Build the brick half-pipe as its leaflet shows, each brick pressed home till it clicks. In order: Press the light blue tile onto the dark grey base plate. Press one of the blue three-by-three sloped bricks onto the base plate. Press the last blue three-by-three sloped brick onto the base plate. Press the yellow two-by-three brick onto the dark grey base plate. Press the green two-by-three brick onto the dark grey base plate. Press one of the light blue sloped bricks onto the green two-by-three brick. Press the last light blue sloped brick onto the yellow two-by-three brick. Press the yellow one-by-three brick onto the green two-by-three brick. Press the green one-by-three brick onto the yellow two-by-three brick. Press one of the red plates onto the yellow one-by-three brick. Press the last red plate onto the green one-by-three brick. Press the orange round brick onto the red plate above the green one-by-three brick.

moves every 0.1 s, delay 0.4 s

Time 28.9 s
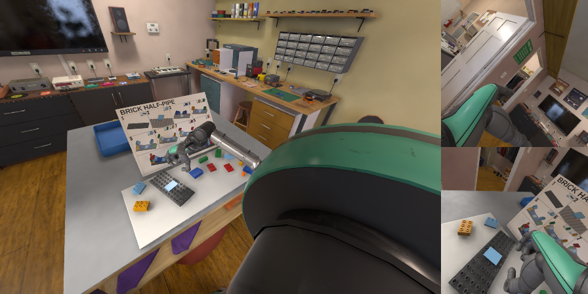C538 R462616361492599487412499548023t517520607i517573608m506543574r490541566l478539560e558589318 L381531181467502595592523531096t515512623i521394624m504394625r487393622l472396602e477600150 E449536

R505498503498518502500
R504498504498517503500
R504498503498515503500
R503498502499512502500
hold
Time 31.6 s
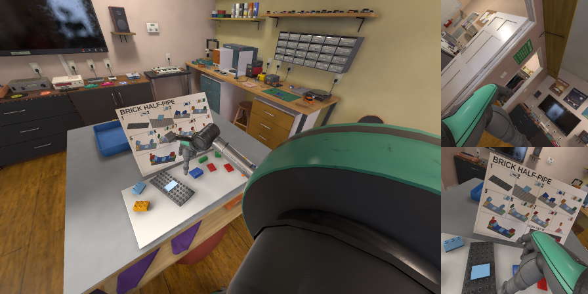C538 R467610366471595491466499594067t515490624i515601625m506543574r490541566l478539560e557598307 L381531181467502595592523531096t515512623i521394624m504394625r487393622l472396602e477600150 E449536

R504504503500518503500t500499500i500496500
R504504503500519503500t500511500i501483499m500500498r500500498l501501498
R504505503501519503500t500502500i500499500m500500501r500500501l501500500
R504505502501518503500t500501499m500500501
R504505502501518504500t500498499l500500501
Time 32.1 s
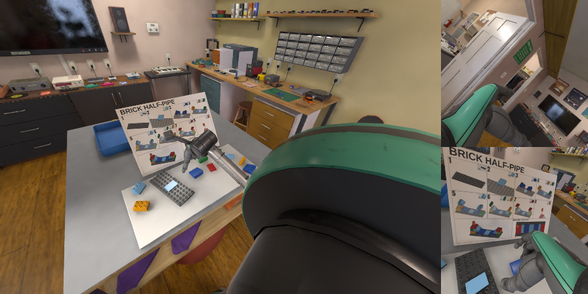C538 R470612368463593501500500600045t515505625i515587626m506543574r490541566l478539560e553602300 L381531181467502595592523531096t515512623i521394624m504394625r487393622l472396602e477600150 E449536

R504506502501518504500e490504491
R504506502501518503500t500501500i500501500
R504506503502518503500
R504507502502518503500
R504509502502518503500e492501498
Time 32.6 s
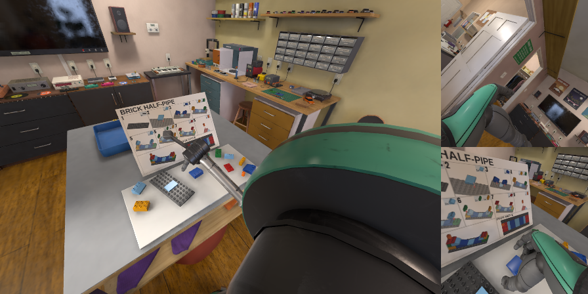C538 R472614370459590515535500594041t515508624i515584626m506543574r491540566l479539560e547606293 L381531181467502595592523531096t515512623i521394624m504394625r487393622l472396602e477600150 E449536

R503510502502516502500e498499505
R502513502502511501500e499500503
R501513502501506501500e499501498
R501508500
R501502500500501500500
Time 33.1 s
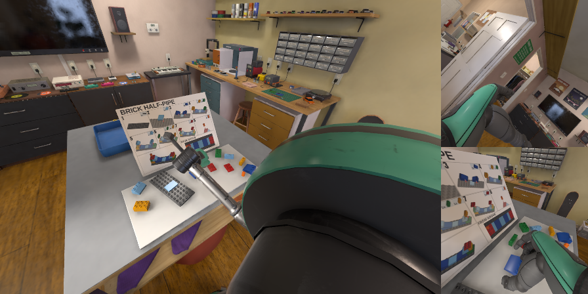C538 R475619372462587532565500576041t515508624i515585626m506544574r490541566l479539560e541608289 L381531181467502595592523531096t515512623i521394624m504394625r487393622l472396602e477600151 E449536

hold
R500500500
hold
R503501500
R506502501
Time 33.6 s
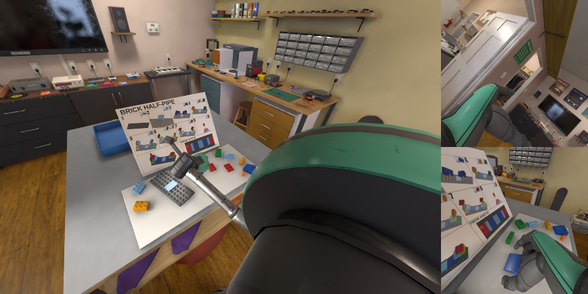C538 R475623372464586536571500570041t515508624i515585626m506544574r490541566l479539560e541608289 L381531181467502595592523531096t515512623i521394624m504394625r487393622l472396602e477600150 E449536

R507505501
R506508501
R506512501500501501500
R506514501t500502500i500498500
R504512501t500503500r500500499
R502509500t500509500i500491500m500500498r500500498l500500498
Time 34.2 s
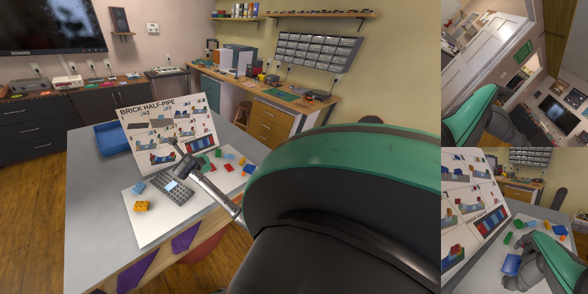C538 R477624373464586536571500570041t515508624i515585626m506544574r490541566l479539560e542608289 L381531181467502595592523531096t515512623i521394624m504394625r487393622l472396602e477600150 E449536

R500505500t500501500i500499500m499500500r499500500l500500499
R500502500t500508499i500492499m500500499r500500499l500500499
R500501500t500497500i500503500m500500501r500500501l500500501
Rt500501500i500498500
Rt500504500i500495500
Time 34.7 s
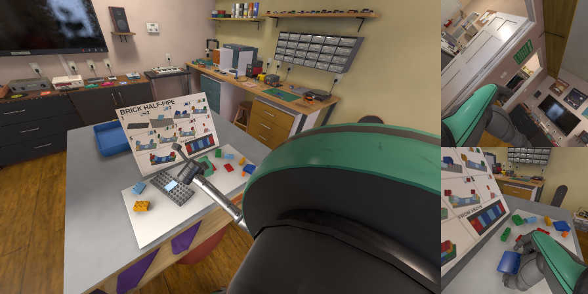C538 R480631373463586537572501570033t515514624i515580626m506544574r490541565l479539559e545608286 L381531181467502595592523531096t515512623i521394624m504394625r487393622l472396602e477600150 E449536

Rt500505500i500495500
Rt500505500i500495500
Ri500495499
Rt500512498i501487497m500500497r500500497l500500498
Rt501519496i502481495l501500497
